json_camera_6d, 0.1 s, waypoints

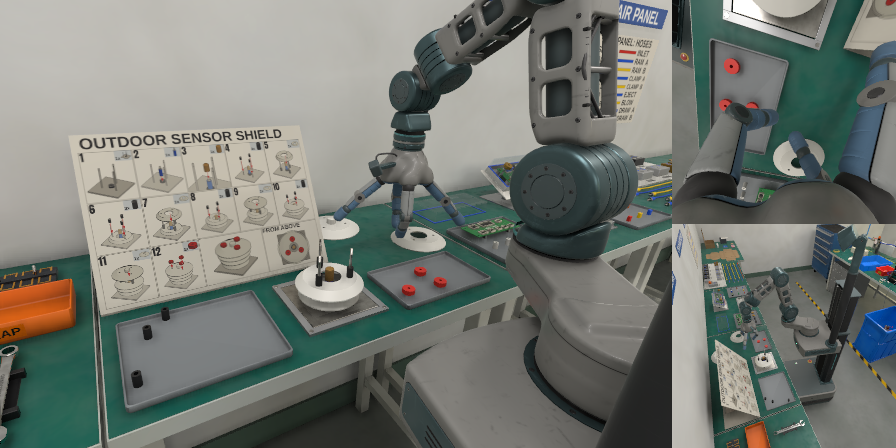R 129 2 810, -5 92 39, -2 -39 92, 26, tips 0 -23 158, 124 0 138, 0 22 158, -124 0 138. Base. Camera 411, 5 -92 -40
{"arm": {"position": [0.129, 0.002, 0.810], "rotation": [-0.999, -0.039, -0.033, -0.015, -0.389, 0.921], "gripper": 0.026, "thumb": [0.000, -0.023, 0.158], "index": [0.124, 0.000, 0.138], "middle": [0.000, 0.022, 0.158], "ring": [-0.124, 0.000, 0.138]}, "base": [0.000, 0.000, 0.000]}

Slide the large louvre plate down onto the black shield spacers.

{"arm": {"position": [0.158, 0.000, 0.855], "rotation": [-0.999, -0.043, -0.022, -0.003, -0.396, 0.918], "gripper": 0.026, "thumb": [0.000, -0.023, 0.157], "index": [0.123, 0.000, 0.139], "middle": [0.000, 0.023, 0.157], "ring": [-0.123, 0.000, 0.139]}, "base": [0.000, 0.000, -0.001]}
